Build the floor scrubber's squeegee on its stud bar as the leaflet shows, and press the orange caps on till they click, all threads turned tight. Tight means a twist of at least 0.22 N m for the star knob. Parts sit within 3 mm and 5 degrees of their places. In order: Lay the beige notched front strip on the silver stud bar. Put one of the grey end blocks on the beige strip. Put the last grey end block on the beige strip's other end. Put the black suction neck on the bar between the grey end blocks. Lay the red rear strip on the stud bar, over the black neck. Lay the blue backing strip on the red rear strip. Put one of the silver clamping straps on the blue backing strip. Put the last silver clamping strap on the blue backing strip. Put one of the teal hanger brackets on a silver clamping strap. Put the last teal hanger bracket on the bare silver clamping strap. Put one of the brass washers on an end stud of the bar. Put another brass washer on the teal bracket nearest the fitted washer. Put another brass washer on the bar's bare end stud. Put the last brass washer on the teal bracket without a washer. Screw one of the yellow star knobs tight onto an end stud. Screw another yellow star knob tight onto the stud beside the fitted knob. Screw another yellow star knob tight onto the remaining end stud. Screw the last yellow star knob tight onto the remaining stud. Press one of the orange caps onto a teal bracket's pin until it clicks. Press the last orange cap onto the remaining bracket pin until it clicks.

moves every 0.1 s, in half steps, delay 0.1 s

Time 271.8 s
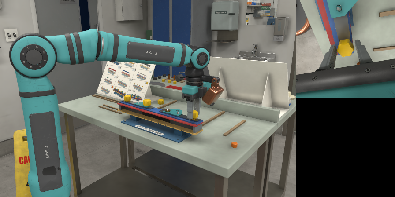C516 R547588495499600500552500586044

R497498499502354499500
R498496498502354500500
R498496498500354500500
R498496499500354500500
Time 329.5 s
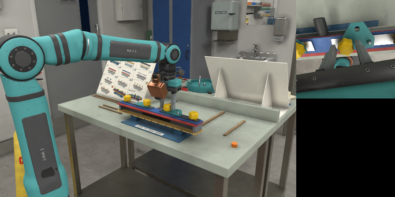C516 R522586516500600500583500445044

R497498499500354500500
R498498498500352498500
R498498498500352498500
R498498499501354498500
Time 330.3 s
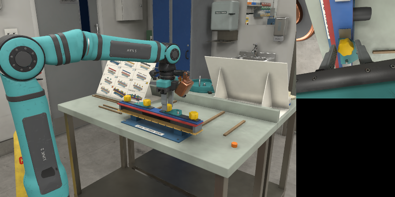C516 R522586516500600500542501591044

R498498498500352500500
R498498498500354500500
R498498498502354500500
R498498499502354501500
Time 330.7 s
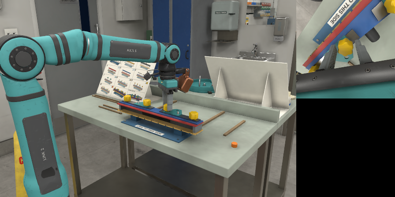C516 R522586516500600499470501595044

R498498499502352501500
R499498499500352500500
R499498498500352500500
R497496499500354500500
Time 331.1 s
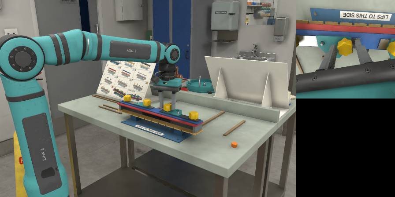C516 R522586516500600500405500532044

R498496498500354500500
R498498500500354500500
R498498499500352500500
R498498499500352500500
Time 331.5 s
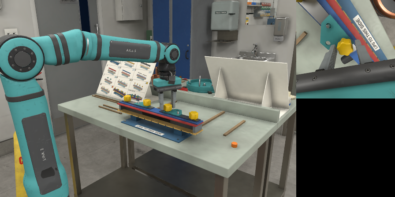C516 R522586516500600500408500461044

R498498499500352500500
R499498498500354500500
R499498498500354500500
R500498500500360500500
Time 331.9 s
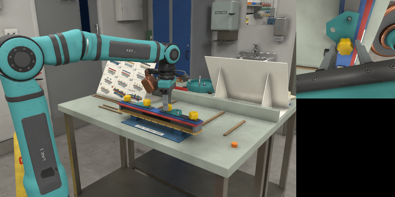C516 R522586516500600500477501403044

R498498500500398500500
R498498500
hold
R499498497498496499460
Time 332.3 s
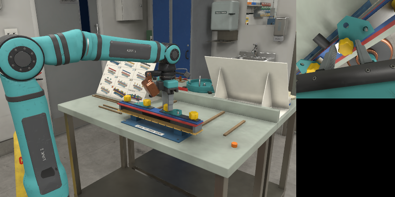C516 R522586516500600501539501408044

R498498499498500499460
R498498499500500500465
hold
R498498499500508500500
R498498499500546500500
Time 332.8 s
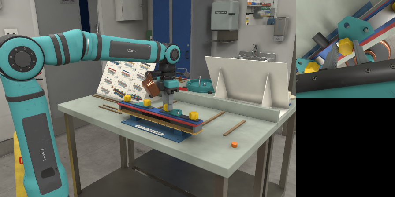C516 R522586516500600500541500409035

R498498499500592500500
R498498499500626500500
R498498500500642500500
R498498498500646500500
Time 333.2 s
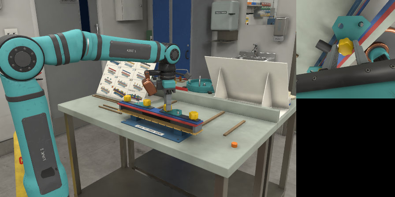C516 R522586516500600500503500400035

R498496498500648500500
R497496499500648500500
R499496498500646500500
R497496497500646500500
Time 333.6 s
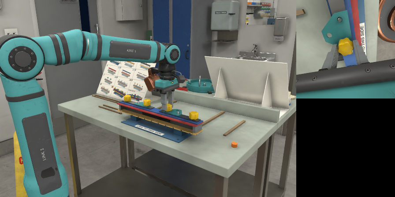C516 R522586516500600500436500423035

R497496498500646500500
R497496497500648500500
R496496497500648500500
R496496498500648500500
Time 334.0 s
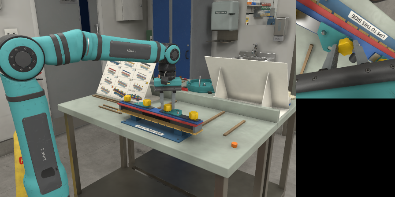C516 R522586516500600500400500506035

R497496497500648500500
R496496497500648500500
R496496498500648500500
R497496498500646500500
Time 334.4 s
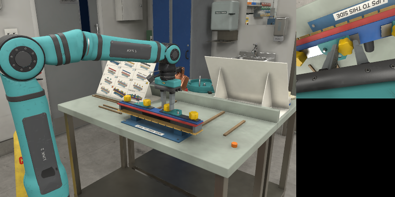C516 R522586516500600500438500578035

R496496498500646500500
R496496499500646500500
R496496498500648500500
R496496499500648500500
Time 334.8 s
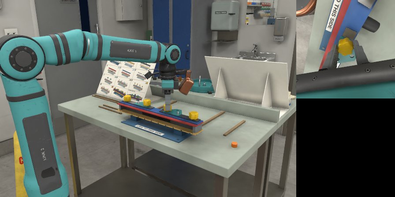C516 R522586516500600500516500599035

R496496500500648500500
R494496499500648500500
R496496499500648500500
R496496500500646500500
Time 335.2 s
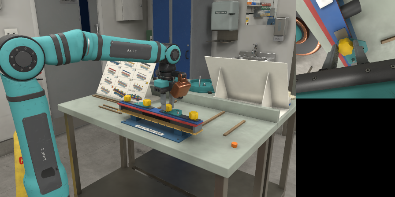C516 R522587516500600500584500554035

R496496500500646500500
R496496499500646500500
R496496500500640500500
R498496501500602500500
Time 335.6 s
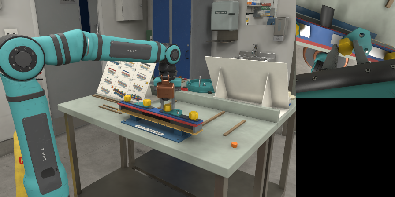C516 R522587516500600500597500474035

R497494499
hold
hold
R497494500500502500500
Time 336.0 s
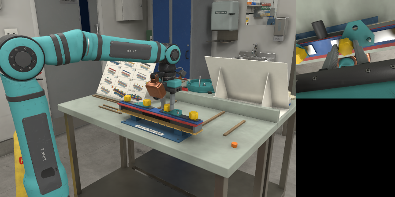C516 R522587516500600500576500435035

hold
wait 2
R497494500500500500510
R497494500500500500509
hold
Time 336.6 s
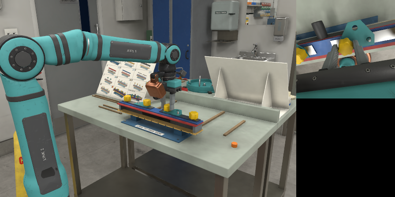C516 R522587516500600500576500435038

hold
R499500498500476500500
R499500498500432500500
R499498498500392500500
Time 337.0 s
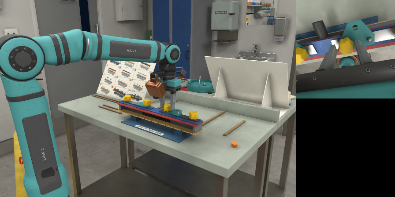C516 R522586516500600500577500436044

R499498498500368500500
R497498499500360500500
R498498499500358500500
R498498498500358500500
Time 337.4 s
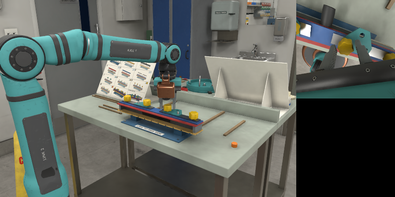C516 R522586516499600500599501487044

R498498498502358500500
R498498499503358499500
R498498499501358498500
R499496499501358499500
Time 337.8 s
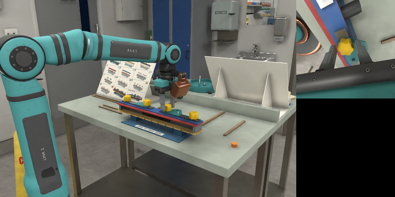C516 R522586516499600500571501570044

R497498499500358500500
R497498499500358500500
R498498498500358500500
R498498498500382500500
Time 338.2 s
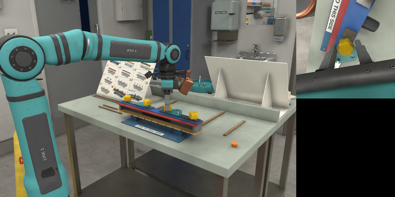C516 R522586516500600500499500600044

R498496498500426500500
R498498499500466500500
hold
R498498499501498498460
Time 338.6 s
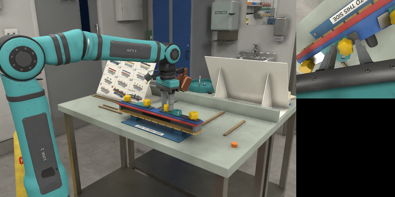C516 R522586516500600499449501586044

R498498499501500498460
R498498499500500500460
R498496499500500500490
R498496499500524500490
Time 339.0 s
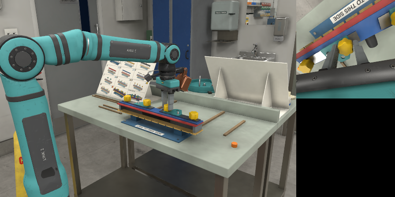C516 R522586516500600499448501585035

R498496499500568500490
R498496499500608500500
R498496499500632500500
R498496499500640500500
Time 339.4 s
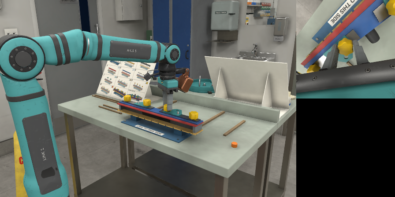C516 R522586516500600499466501594035

R498496500500642500500
R498496498500642500500
R497496499500642500500
R497496499500642500500
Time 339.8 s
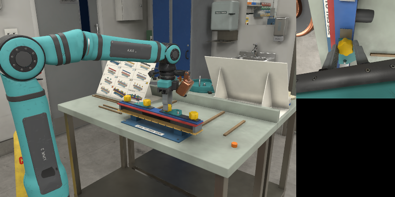C516 R522586516500600500551501586035

R497496497500642500500
R497496498500642500500
R496496498500642500500
R497496497500642500500
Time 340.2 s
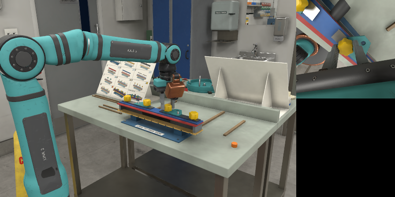C516 R522586516499600500597501523035

R496496498500642500500
R498496498500620500500
R497496499500578500500
hold
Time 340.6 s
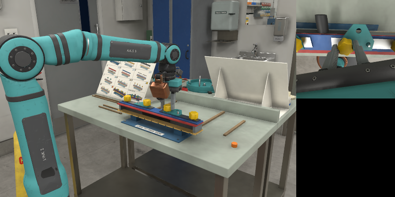C516 R522586516500600500586500449036

hold
hold
hold
R497496500500502500511
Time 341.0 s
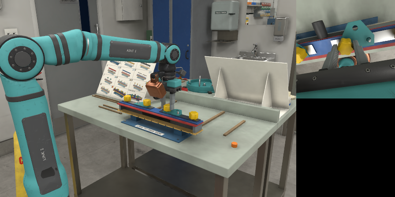C516 R522586516500600500577500436035

hold
hold
hold
hold
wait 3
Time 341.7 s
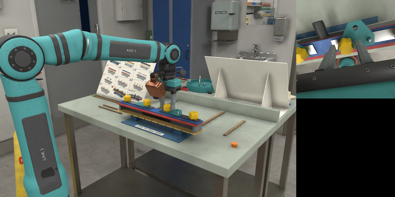C516 R522586516500600500576500435046

R499500498
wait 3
R499498498
hold
hold
R499476498
R500454497
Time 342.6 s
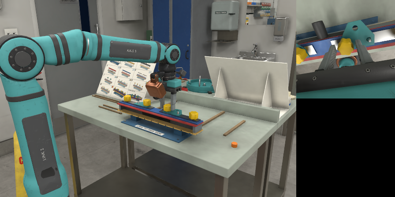C516 R522586516500600500576500435046

R514424488500494500500
R533412474500486500492
R570428452500470500500
R602454432500458500500
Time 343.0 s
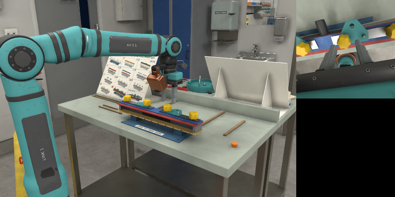C516 R524577515500600500578500438038

R624480416500450500500
R633494410500446500500
R635498409499444498500
R636500408499444498500
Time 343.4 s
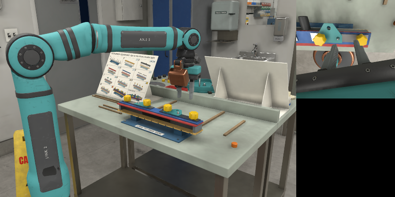C516 R542571503499600501591501459038

R635498408497444499500
R635502408498444499500
R630520411498446498500
R620544417500450498500
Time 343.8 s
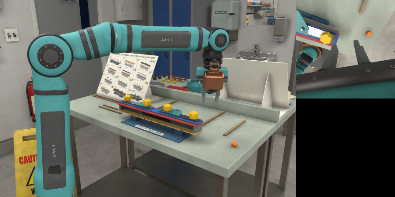C516 R564571489499600501599501490038

R592584436500462498500
R562616455500474498500
R531636475498486498500
R514634488
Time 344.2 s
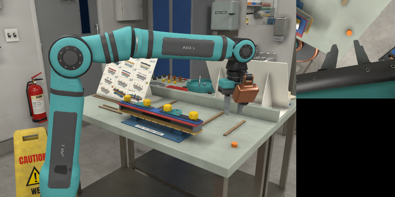C516 R580580478499600501599501512038

R503608496
R498578500
R496544499
hold
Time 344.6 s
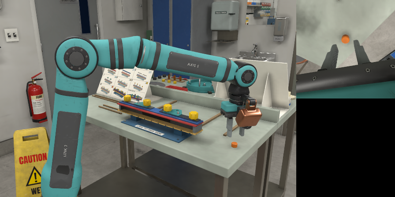C516 R583602476499600500599501516038

hold
hold
hold
R498510500
R498522500
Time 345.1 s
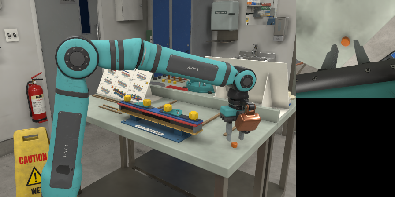C516 R583604476500600500599500516038

R498532500
R498532500
R498524500
R498516500
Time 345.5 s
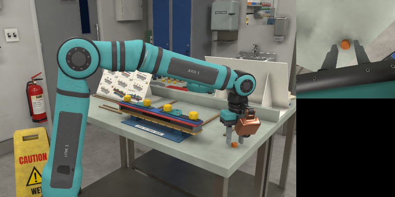C516 R583608476499600500599501516038

hold
hold
hold
R498496500500500498462
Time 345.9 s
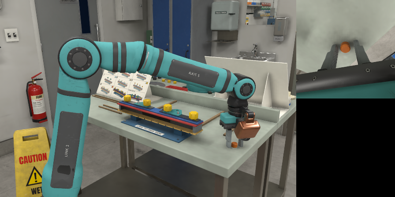C516 R583611476499600500599501516038

hold
hold
hold
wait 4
R496474499
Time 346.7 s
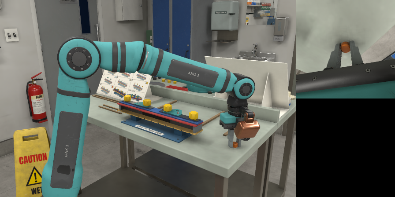C516 R583611476500600500599500516021

R494444501
R489404504500498500500
R480374509
R464358518500494502500
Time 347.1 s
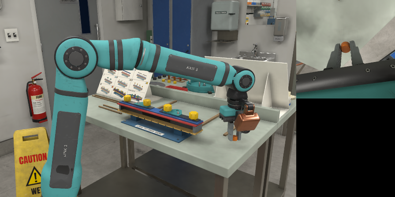C516 R583605477500600500599500516021

R444356531500492502500
R417376546500488500500
R395402561500484500500
R376436574502482500500
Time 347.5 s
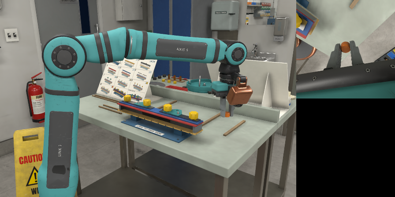C516 R575582481500600500598500520021

R365466579502480500500
R358488583501480502500
R357504583501478502500
R367518579502480501500
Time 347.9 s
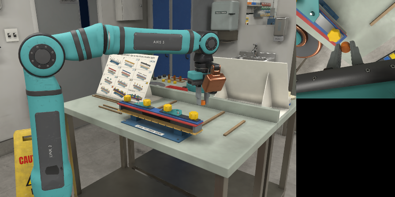C516 R552574495500600500595500532021

R382532570502482501500
R415542548502488501500
R449546528
R477534512
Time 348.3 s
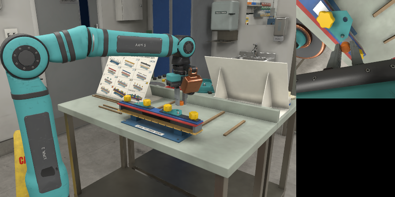C516 R534579506500600500591500541021

hold
hold
hold
hold
R498508499
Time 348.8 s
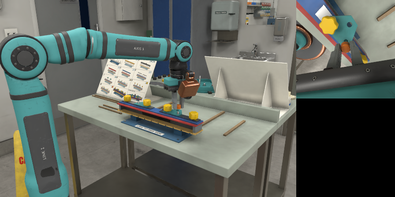C516 R532583507500600500591500541021

R498516499
R498522499
R498520499
R498516499
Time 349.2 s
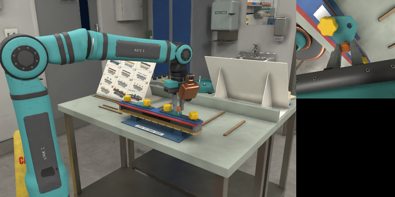C516 R532586507500600500591500541021

R498514499
R498514499
R498514499
R496514498
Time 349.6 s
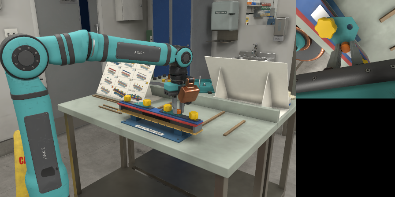C516 R533588507500600500591500541021

R496516498
R498516499
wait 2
R498504499
R498496499
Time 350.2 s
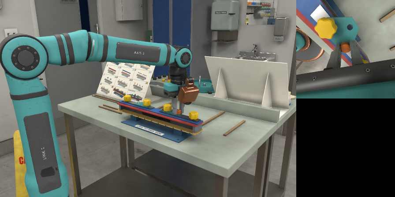C516 R532589507500600500591500541021

R498494499
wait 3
R498496499
R498500499500500500510
hold
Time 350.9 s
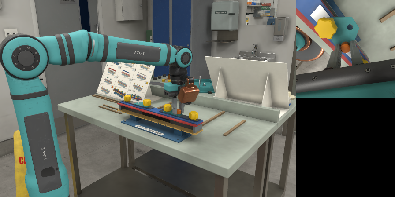C516 R532589507500600500591500541021

hold
hold
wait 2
R496476498
R497454503500498500500
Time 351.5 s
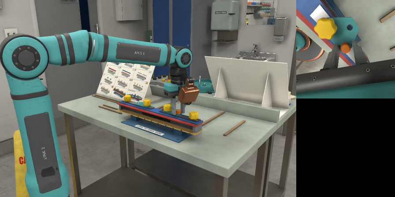C516 R533589507500600500591500541031

R488426525500494500500
R477416555500488500507
R462430595500482500500
R450452625500476500500
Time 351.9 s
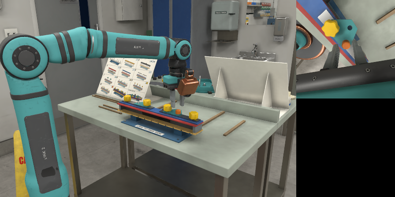C516 R531580510500600500590500544035

R444476642500474500500
R442488651500472500500
R442496652502472501500
R441498653502472501500
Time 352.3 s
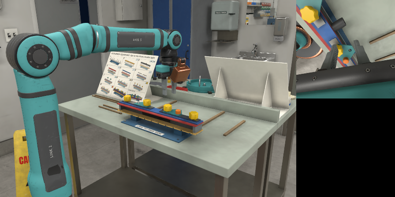C516 R523574532500600499583500556038

R441500652502472501500
R439500654502472501500
R441500655502470501500
R442506654503470500500
